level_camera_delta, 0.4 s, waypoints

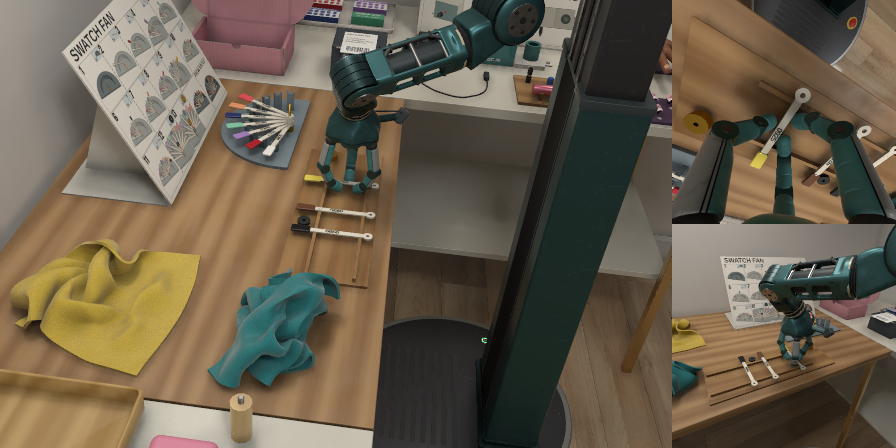R 71 744 1123, 0 100 0, -12 0 -99, 22, tips 0 -19 153, 17 10 153, -16 10 152. Base. Camera 766, 4 60 80, 100 -7 0

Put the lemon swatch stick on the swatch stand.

R500500500500500500489t500506500i495497500m504498500 B500500500
